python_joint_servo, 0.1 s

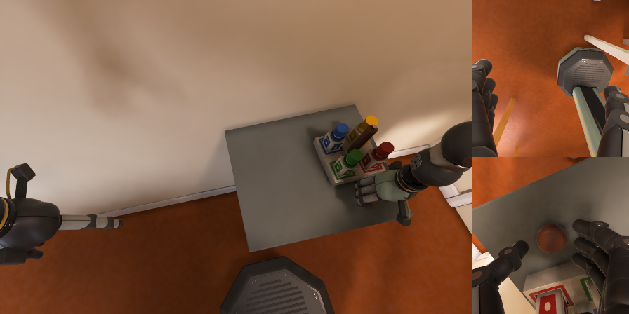R joints 108 67 -127 130 -70 -7 77, 373 -323 48, 0 0 -100, 31 95 0, 55, tips 0 -36 145, 23 34 146, 0 37 147, -23 34 146. L joints -10 132 15 123 -65 34 -130, 411 380 277, 0 0 -100, 0 -100 0, 126, tips 0 76 145, 23 -74 147, 0 -74 147, -23 -74 147. Torso joints 692. Base. Camera 295 65 707, 41 -4 -91, -22 -97 -6
right.servo_j([1.885, 1.170, -2.211, 2.261, -1.218, -0.123, 1.341])
right.gripper.move(0.055)
right.move_thumb(0.000, -0.036, 0.145)
right.move_index(0.023, 0.034, 0.146)
right.move_middle(0.000, 0.037, 0.147)
right.move_ring(-0.023, 0.034, 0.146)
left.servo_j([-0.175, 2.301, 0.256, 2.149, -1.141, 0.594, -2.266])
left.gripper.move(0.126)
left.move_thumb(0.000, 0.076, 0.145)
left.move_index(0.023, -0.074, 0.147)
left.move_middle(0.000, -0.074, 0.147)
left.move_ring(-0.023, -0.074, 0.147)
torso.move(0.692)
base.move(0.000, 0.000, 0.000)

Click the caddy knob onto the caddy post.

right.servo_j([1.843, 1.175, -2.215, 2.247, -1.182, -0.162, 1.326])
right.gripper.move(0.043)
right.move_thumb(0.000, -0.027, 0.145)
right.move_index(0.023, 0.026, 0.146)
right.move_middle(0.000, 0.030, 0.147)
right.move_ring(-0.023, 0.026, 0.146)
left.servo_j([-0.176, 2.300, 0.256, 2.150, -1.140, 0.592, -2.266])
